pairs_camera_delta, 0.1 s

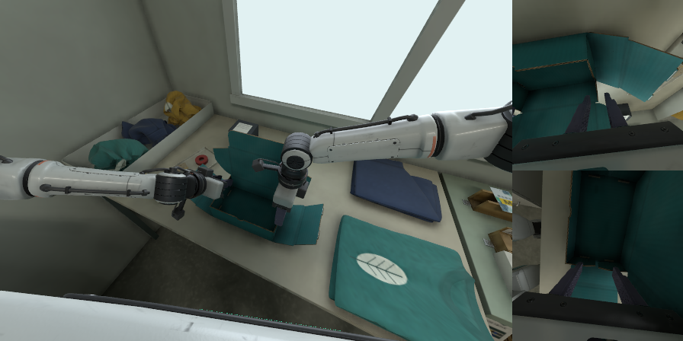R 86 129 549, 0 65 76, 39 -70 60, 72. L -115 37 620, 27 0 96, -92 -29 26, 34. Base. Head 7 49. Camera 579, 0 -66 -75

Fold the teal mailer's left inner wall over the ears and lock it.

R: position x=+0 y=+7 z=+4 rotation rx=-0.4 ry=+0.3 rz=+0.2 grip=+1 | L: position x=-6 y=-17 z=-21 rotation rx=-11.5 ry=-3.0 rz=+2.6 | base forward=+0 left=+0 turn_left=+0.0 | head pan=+0.0 tilt=-0.1
